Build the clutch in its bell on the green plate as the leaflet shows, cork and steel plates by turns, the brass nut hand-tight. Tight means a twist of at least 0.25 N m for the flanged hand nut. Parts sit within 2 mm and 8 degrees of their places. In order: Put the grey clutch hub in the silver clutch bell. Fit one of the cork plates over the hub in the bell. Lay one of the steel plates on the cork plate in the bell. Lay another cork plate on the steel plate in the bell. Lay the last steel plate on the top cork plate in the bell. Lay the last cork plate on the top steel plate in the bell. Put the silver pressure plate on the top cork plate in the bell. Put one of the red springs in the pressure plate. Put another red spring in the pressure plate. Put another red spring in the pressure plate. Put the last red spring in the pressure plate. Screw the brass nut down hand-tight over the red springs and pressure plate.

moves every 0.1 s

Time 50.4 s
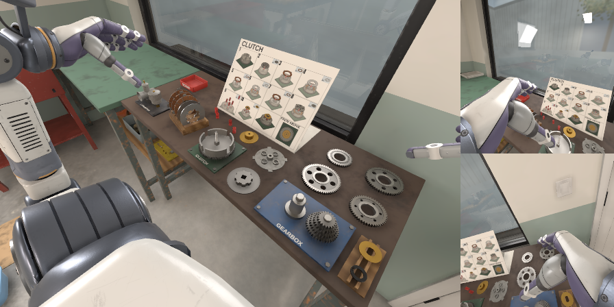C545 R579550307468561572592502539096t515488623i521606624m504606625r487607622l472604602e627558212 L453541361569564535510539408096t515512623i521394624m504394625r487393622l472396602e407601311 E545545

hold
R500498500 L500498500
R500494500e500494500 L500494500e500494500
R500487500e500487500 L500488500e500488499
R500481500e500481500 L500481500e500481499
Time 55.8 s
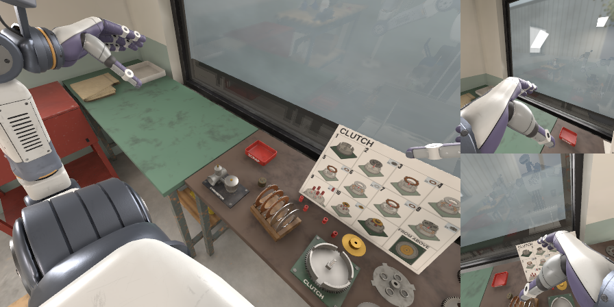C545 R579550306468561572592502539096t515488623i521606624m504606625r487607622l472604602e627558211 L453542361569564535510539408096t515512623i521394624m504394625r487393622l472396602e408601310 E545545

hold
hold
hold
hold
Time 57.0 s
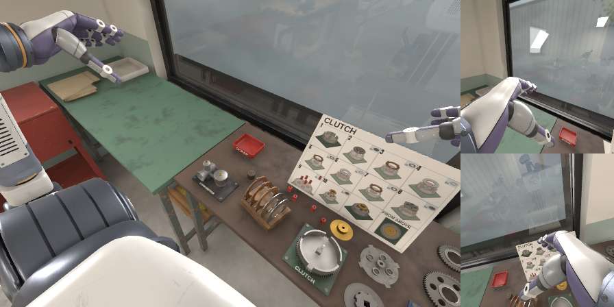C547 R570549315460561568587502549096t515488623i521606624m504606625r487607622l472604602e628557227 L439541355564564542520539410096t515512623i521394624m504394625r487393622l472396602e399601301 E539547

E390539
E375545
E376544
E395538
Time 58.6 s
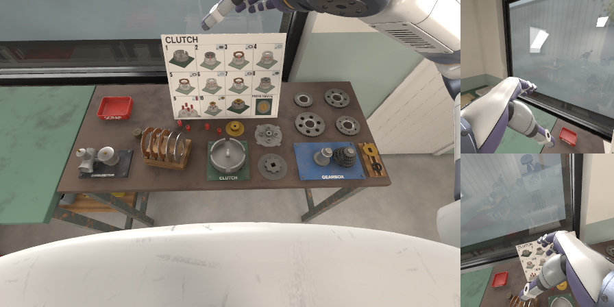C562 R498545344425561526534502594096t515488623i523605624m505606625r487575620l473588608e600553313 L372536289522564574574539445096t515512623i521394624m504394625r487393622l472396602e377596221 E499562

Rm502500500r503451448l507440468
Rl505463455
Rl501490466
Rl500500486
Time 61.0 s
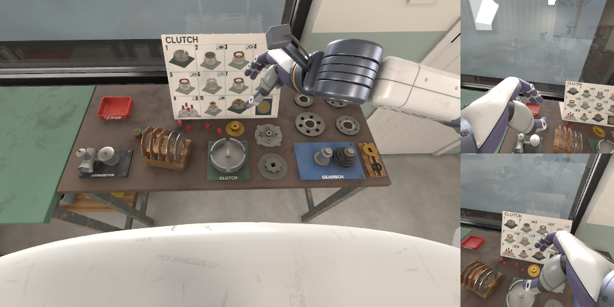C562 R514588338447584510508493599073t515503624i524592625m506591625r490540566l479539559e618566297 L401565308557570543540522411029t515477625i524435626m506432626r490460566l478461560e386606220 E499562

R518550494500491488500t500497500e515507480 L533542524495516497500t500490500i500506500m500511500
R518550494501491488500e512509481 L532542524495516497500t500490500i500504500m500506500
R518552493501491487500e510509483 L531543524495516497500t500496500m500504500
R518552493500491487500e508508485 L531544524495516497500t500498500m500501500
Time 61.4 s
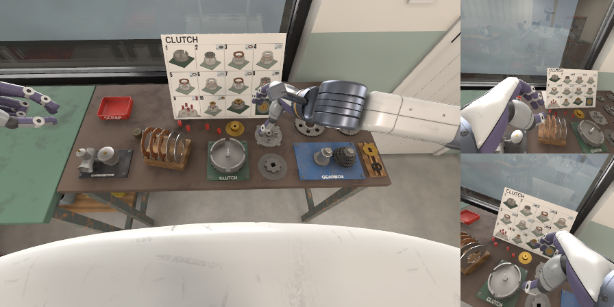C562 R521606335459591506496492600076t515501624i524592626m506592625r490540566l478539560e623570289 L413580316567570526522515404012t515467625i524440626m506440626r490460566l478461560e388609221 E499562

R517551494500491488500e506508487 L530544524495515497500t501492497i499505498m500505498r500500499l500500499
R517552494500491488500e504509489 L530546524495515498500t500498499i500501499m500501499
R518552493501491488500 L529546523495515498500t499500500i500499500r500501500
R518552493501491487500 L529547522495514498500t499502501r500500501l501500500
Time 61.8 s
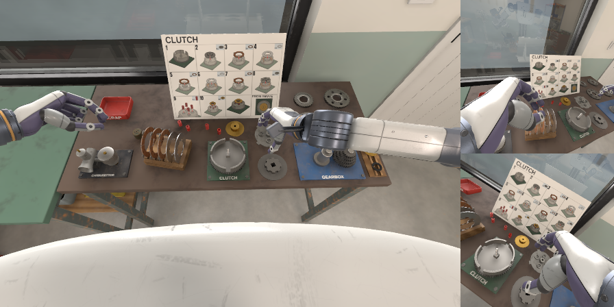C562 R529629332476597501481494598076t515501624i524592626m506592625r490540566l478539560e625573284 L426600325573568504499507400008t515465624i524442625m506442625r490460566l478461559e389611227 E499562

R517551493500491487500 L529547521496514497500m500499501
R517551493500491488500 L529547521496514497500
R517551493501492488500e497510497 L526543520496513498500
R517551493501492488500 L522537517496510499500
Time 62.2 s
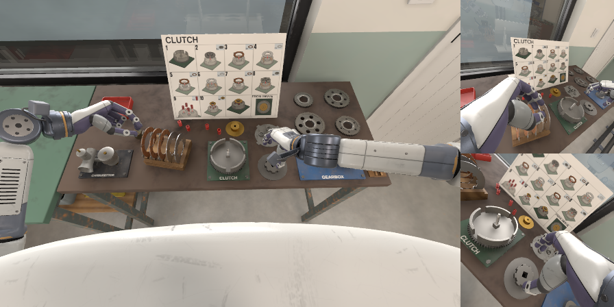C562 R536647330491600500470497595076t515501624i524592626m506592625r490540566l478539560e625578282 L436616331575565487482502402009t515465624i524441625m506441625r490460567l479461559e392614237 E499562

R512544495500494491500 L515524511498507499500
R507535497500496495500 L507511505
R502522498
L499500499
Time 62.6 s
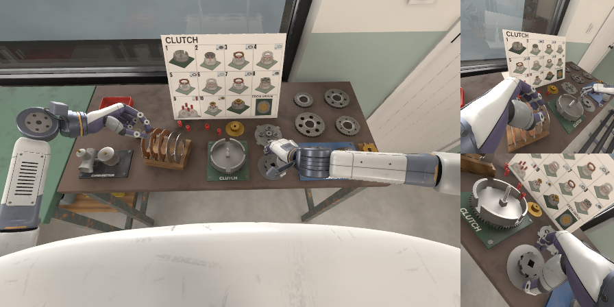C562 R539662328500600500463500593076t515501624i524592626m506592625r490540566l478539560e623583281 L440622334574564481476500403009t515465624i524441625m506441626r490460567l479461559e394615241 E499562

R500502500
hold
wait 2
R500501500t500501500m500499500
R500505500t500505500i500496500m500495500
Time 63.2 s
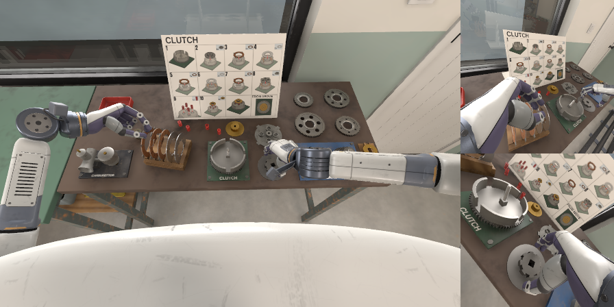C562 R540663328500600500464500593075t515501624i524592626m506592625r490540566l478539560e622583281 L440622334574564482476500403009t515465624i524441625m506441626r490460567l479461559e394615241 E499562

R500510501
R500512501t500505500i500496500m500496500
R500510501t500501500i500501500m500499500
Rt500506500i500498500m500497500r500500499l501500499
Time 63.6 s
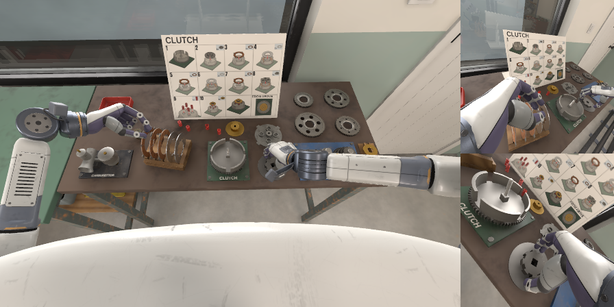C562 R540667329500600500464500593066t515507624i524588626m506587625r490540566l478539560e621585281 L440622334574564482476500403009t515465624i524441625m506441626r490460567l479461559e394615241 E499562

Rt500501500m500499500l501500500
R500500500t500507500i500496500m500496500l500500499
Rt500498500i500499500m500501500l500500501
Rt500498500m500501500
Rt500504500i500496500m500495500
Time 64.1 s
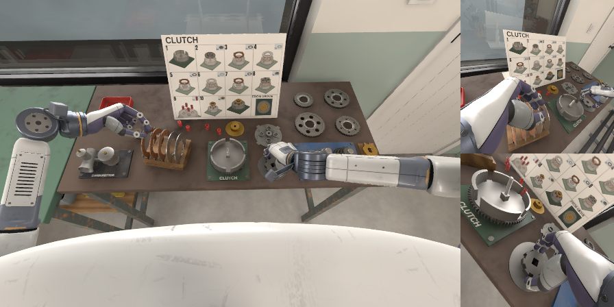C562 R540667329500600500464500593060t515510625i524586626m506585625r490540566l479539560e621585281 L440622334574564482476500403009t515465624i524441625m506441626r490460567l479461559e394615241 E499562

Rt500504500m500495500
Rt500504500i500496500m500495500
Rt500504500i500495500m501500500l500500499
hold
Rt500499500i500500499m500499500
Rt500507499i500496499m499494499l500500499
Rt501516498i499492499m499490498r500500497l501500497
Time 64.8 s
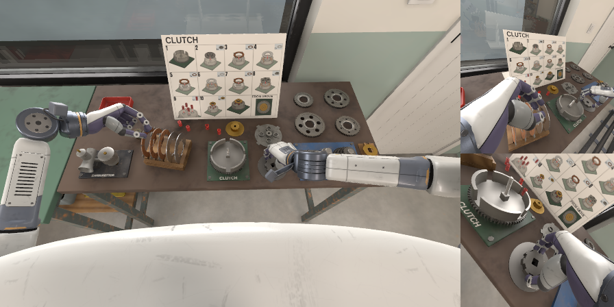C562 R540667329500600500464500593052t515514625i524581625m506581626r490540565l479539559e621585281 L440622334574564482476500403009t515465624i524441625m506441626r490460567l479461559e394615241 E499562

Rt501521496i499489499m500488497
Rr500500497l501501497
Rt501521496i499488499m500488497r500500497l501500498
Rl500500498
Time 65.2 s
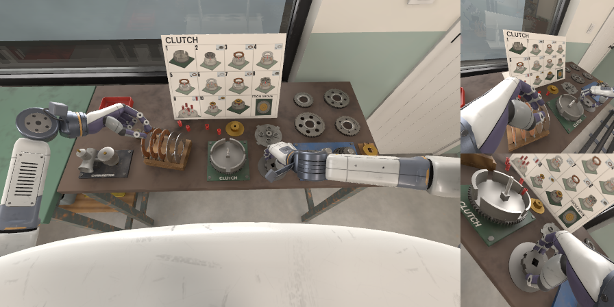C562 R540667329500600500464500593048t516516624i524580625m506579625r490540562l479539556e621585281 L440622334574564482476500403009t515465624i524441625m506441626r490460567l479461559e394615241 E499562

Rr500500497l500500498
hold
Rr500501497l500501498
R500498500
R499487500
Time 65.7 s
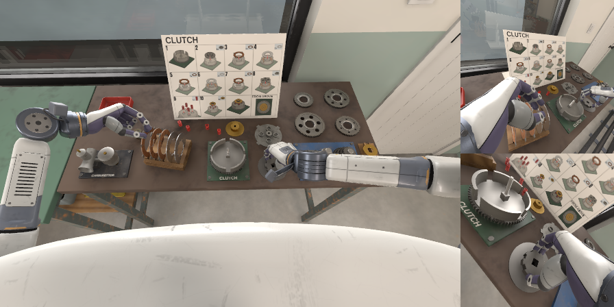C562 R540667329500600500464500593048t515516624i524579625m506579625r491541558l479540552e621585281 L440622334574564482476500403009t515465624i524441625m506441626r490460567l479461559e394615241 E499562

R497474501500501499500r499501499l500501499e504488506
R486460503500503500500e499488513
R475453504500506500500e490494520
R461454505500509500500t501522496r500501499l500501499e476504528
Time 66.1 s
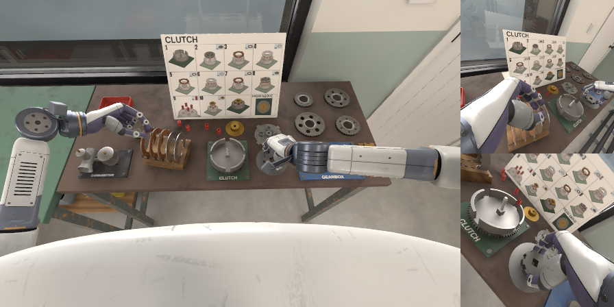C562 R535654329500600500468500595048t515516624i524579625m506579625r490542557l478541552e620582285 L440622334574564482476500403009t515465624i524441625m506441626r490460567l479461559e394615241 E499562

R454460507500511500500e463511535
R447470508500513500500e451517539
R444476509500514500500e442519538
R443482508500514500500e436518534
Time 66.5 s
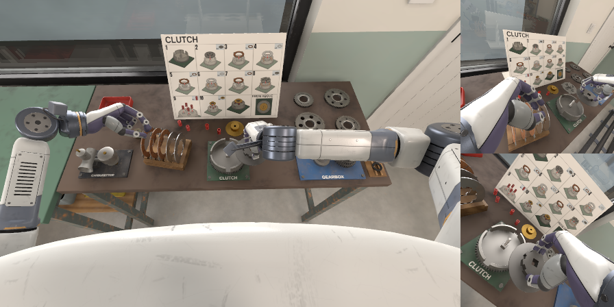C562 R516642332500600500484500599048t515516624i524579625m506579625r490542556l478542551e603588299 L440622334574564482476500403009t515465624i524441625m506441626r490460567l479461559e394615241 E499562

R447486508500513500500e437515527
R462498505500509500500e454512516
R479508503501505500500e474510506
R494510500e491506500
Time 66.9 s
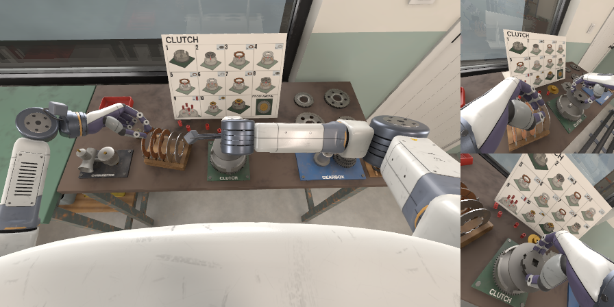C562 R500640335500600500498500600048t515516624i524579625m506579625r490542556l478542551e585593306 L440622334574564482476500403009t515465624i524441625m506441626r490460567l479461559e394615241 E499562

R499504500e497502499
hold
hold
hold
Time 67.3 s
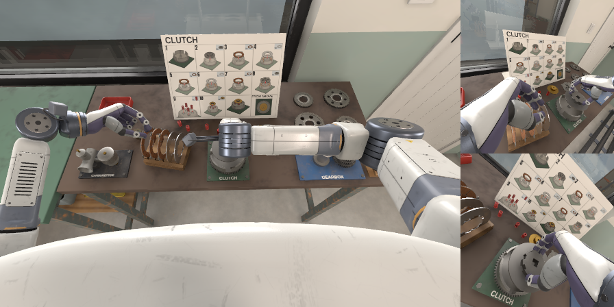C562 R499642335500600500498500600048t515516624i524579625m506579625r490542556l478542551e584594306 L440622334574564482476500403009t515465624i524441625m506441626r490460567l479461559e394615241 E499562

R500504500499501502500
R500510500499501503500
R501517500
R500520500
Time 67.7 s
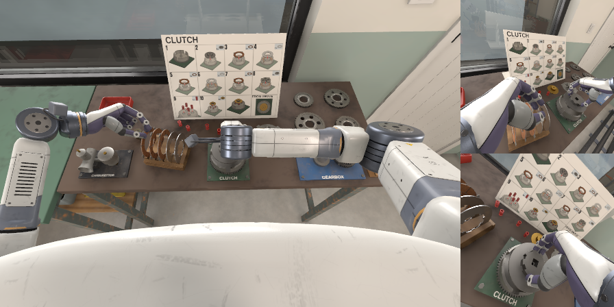C562 R499646335497600499499501600048t515516624i524579625m506579625r490542556l478542551e584596304 L440622334574564482476500403009t515465624i524441625m506441626r490460567l479461559e394615241 E499562

R500519500
R499516500e499505497
R499508500e500502499
hold
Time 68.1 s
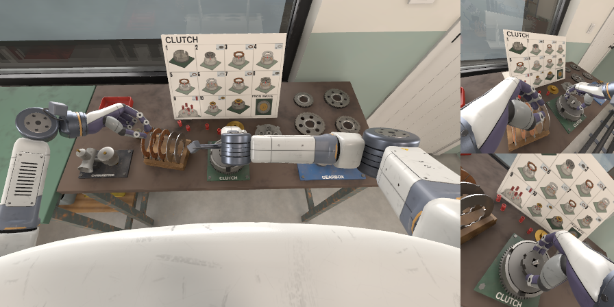C562 R499653335497600500499500600048t515516624i524579625m506579625r490542556l478542551e584598303 L440622334574564482476500403009t515465624i524441625m506441626r490460567l479461559e394615241 E499562

hold
hold
hold
R501500500
R501503500501501501500
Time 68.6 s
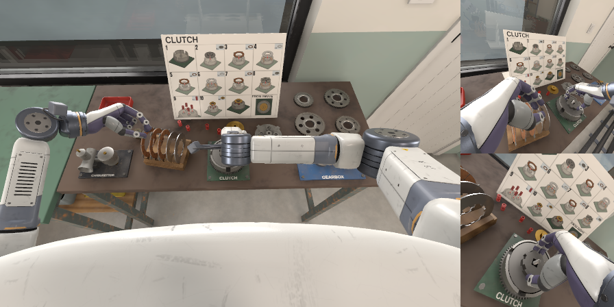C562 R499653335497600500499500600048t515516624i524579625m506579625r490542556l478542551e584598302 L440622334574564482476500403009t515465624i524441625m506441626r490460567l479461559e394615241 E499562

R501505500
R500507500
R500508500t503522496m500489498r500501500
R500510500
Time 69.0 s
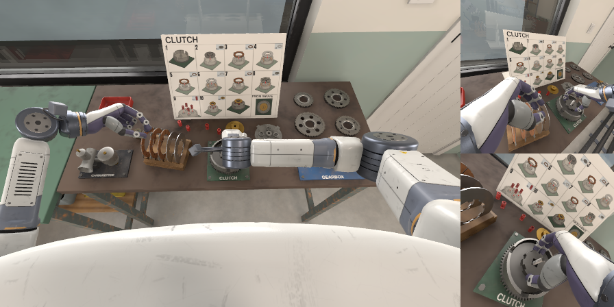C562 R499657335496600500499500600048t516516624i524579625m506579625r490543556l478542551e584599301 L440622334574564482476500403009t515465624i524441625m506441626r490460567l479461559e394615241 E499562

R500506500
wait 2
R500500499t501517497i499492499m500492498
Rt500506500i500497500m500497500
Rt500499500i500501500m500501500
Rt500497500i500503500m500503500
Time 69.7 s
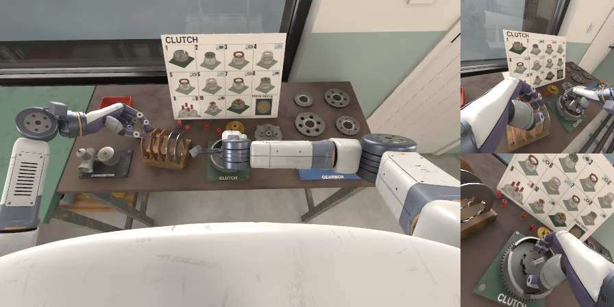C562 R499658336496600501499499600050t516515625i524580626m506580626r490543556l478542551e584600301 L440622334574564482476500403009t515465624i524441625m506441626r490460567l479461559e394615241 E499562

Rt500495500i500505500m500505500
Rt500493500i500506500m500506500r500498503l500498504
Rt499495500i500502500m500506500r500499503l500499503
Rt499498500m501506500r500498506l501498505
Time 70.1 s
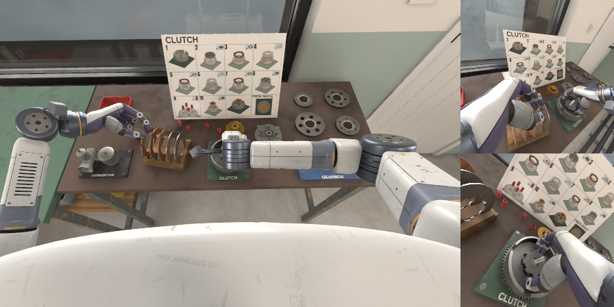C562 R499658335496600501499499600060t516509625i524586626m506583626r490542558l478541553e584600301 L440622334574564482476500403009t515465624i524441625m506441626r490460567l479461559e394615241 E499562

Rt499501500m501506499r500500504l500500503
Rr500500504l500500503
Rr500500502l500500502
Rm500506500r500500502
Rr500500502l500500501
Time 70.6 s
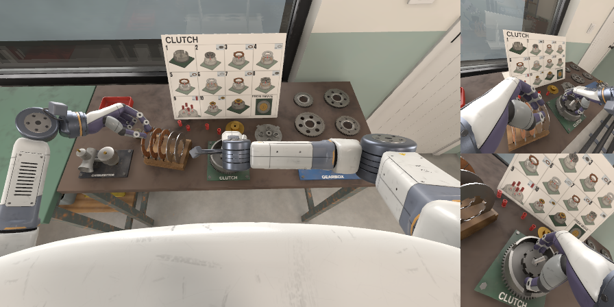C562 R499658335496600501499499600061t515509625i524585626m507584625r490541564l478540558e584600301 L440622334574564482476500403009t515465624i524441625m506441626r490460567l479461559e394615241 E499562

hold
R500494502t500498500i500502500m499508500r500499501l501500501e500494505 L499500499500497499500
R500482502m499509500r500499501 L497500497499490496500
R502468502498499500500 L495500495499485494500
R506457501496499501500m500498501l500499501 L494500493499482493500e517511469
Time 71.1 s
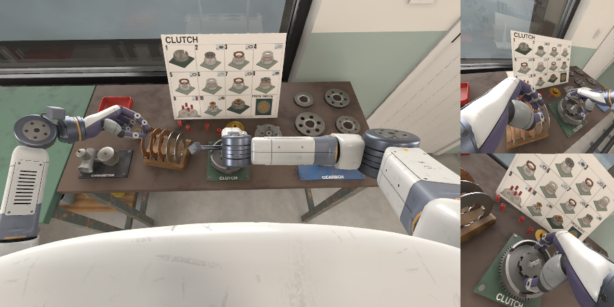C562 R499652335496600500499500600067t515507625i524587626m506593625r490540566l479540559e585597302 L439622333579561490487500401009t515465624i524441625m506441626r490460567l479461559e396617235 E499562

R512453501492498503500m500495501 L494499492500481492500
R520454502487497505500m500495501 L494500492500481492500
R526456504483496507500m500497500e534471500 L495502493500481492500
R529458504482496509500e537470496 L495503493501481492500
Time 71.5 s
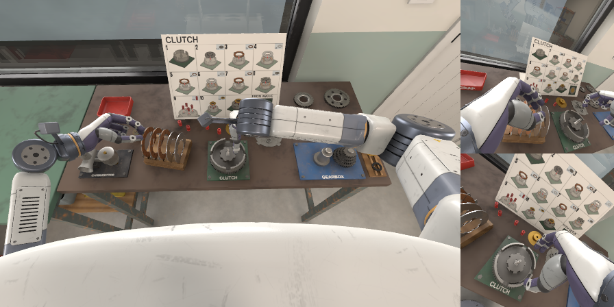C562 R506634336490598484495515599065t515507625i524587626m506588626r490540566l479539560e595588305 L437622331585552511513500401009t515465624i524441625m506441626r490460567l479461559e405621223 E499562

R530460504483496511500 L495504492501480492500
R530462502484496512500 L495506492501480493500
R532465502485496514500 L495507492502481493500
R534469502487496516500 L495510492503481493500
